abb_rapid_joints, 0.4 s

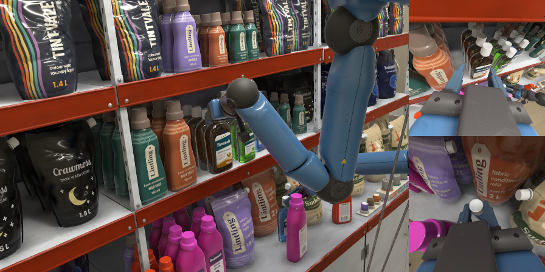R joints -39 5 73 22 -31 -29, 473 156 175, 46 62 -64, 80 -59 0, 31. L joints 72 0 146 62 -103 -34, 357 442 555, 89 -4 -45, -4 -100 0, 56. Torso joints 819. Base. Camera -627 782 810, 92 -27 -28, -31 -95 -8
T_ROB_R: MoveAbsJ [-38.7,5.2,73.2,22.1,-31.3,-28.7], vmax, fine, tool0;
T_ROB_R: g_MoveTo 30.6;
T_ROB_L: MoveAbsJ [71.6,-0.2,145.7,62.0,-103.1,-34.1], vmax, fine, tool0;
T_ROB_L: g_MoveTo 56.1;
Set_torso [818.6];
Set_base [0.0,0.0,0.0];

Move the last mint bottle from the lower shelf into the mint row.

T_ROB_R: MoveAbsJ [-38.5,4.1,78.5,20.7,-35.3,-27.2], vmax, fine, tool0;
T_ROB_R: g_MoveTo 15.6;
T_ROB_L: MoveAbsJ [71.8,-0.2,145.8,62.1,-103.2,-34.1], vmax, fine, tool0;
Set_base [0.1,-0.1,0.0];
